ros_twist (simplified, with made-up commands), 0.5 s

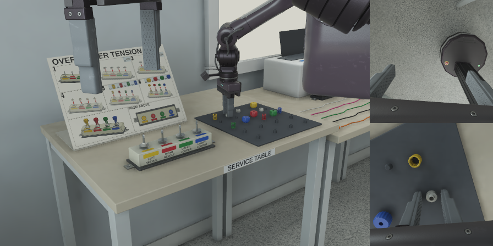R 471 -491 871, 0 0 -100, 67 -74 0, 29. L 286 392 1221, 0 0 -100, 0 -100 0, 110. Base. Camera 37 742 1308, 42 -84 -34, -90 -43 -3

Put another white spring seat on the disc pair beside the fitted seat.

right_twist: {linear: {x: 0.000, y: 0.000, z: 0.000}, angular: {x: 0.00, y: 0.00, z: 0.00}}
right_gripper: {position: 0.000}
left_twist: {linear: {x: 0.000, y: 0.000, z: 0.000}, angular: {x: 0.00, y: 0.00, z: 0.00}}
left_gripper: {position: 0.110}
cmd_vel: {linear: {x: 0.000, y: 0.000}, angular: {z: 0.000}}
